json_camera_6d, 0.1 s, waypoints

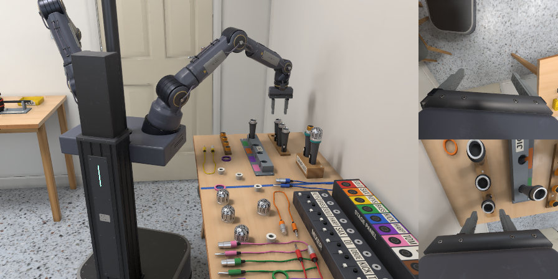R 343 -138 1813, 0 92 39, -100 -1 2, 50. L -681 -314 1919, 0 92 38, -96 -10 24, 110. Base. Camera 734, 0 -92 -38
{"right": {"position": [0.343, -0.138, 1.813], "rotation": [-0.027, 0.388, -0.921, -1.000, -0.012, 0.024], "gripper": 0.050}, "left": {"position": [-0.681, -0.314, 1.919], "rotation": [-0.265, 0.368, -0.891, -0.964, -0.102, 0.245], "gripper": 0.110}, "base": [0.000, 0.000, 0.000]}

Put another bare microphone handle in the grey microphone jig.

{"right": {"position": [0.343, -0.106, 1.825], "rotation": [-0.031, 0.380, -0.925, -1.000, -0.016, 0.027], "gripper": 0.050}, "left": {"position": [-0.680, -0.314, 1.919], "rotation": [-0.265, 0.369, -0.891, -0.964, -0.101, 0.245], "gripper": 0.110}, "base": [0.000, 0.000, 0.001]}
